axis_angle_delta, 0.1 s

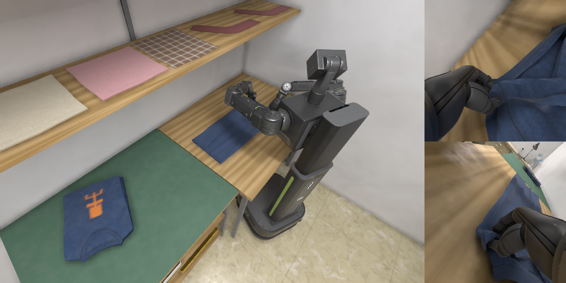R 388 -142 794, -1 3 -100, -37 93 3, 2, tips 13 34 102, 17 48 104, 4 49 104, -11 46 102, -23 47 92. L 573 -68 794, -1 3 -100, -37 93 3, 2, tips 14 -36 102, 18 -50 105, 3 -50 105, -11 -46 103, -23 -47 91. Base. Camera -432 769 1766, 59 -30 -75, -43 -90 2

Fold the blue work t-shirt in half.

right position: 0.0 0.0 -0.2; rotation: -0.22 0.97 0.10 0.2; gripper: 0.1; thumb: 0.2 1.5 -0.6; index: 0.0 -1.0 -0.3; middle: 0.0 -0.5 -0.2; ring: 0.0 -0.1 0.0; little: 0.0 -0.1 0.0
left position: 0.0 0.2 -0.3; rotation: 0.86 0.51 0.02 0.4; gripper: 0.0; thumb: 0.1 -1.4 -0.6; index: -0.1 1.1 -0.4; middle: 0.0 0.6 -0.2; ring: 0.0 0.2 0.0; little: 0.0 0.1 0.0
base: 0.0 0.0 0.0
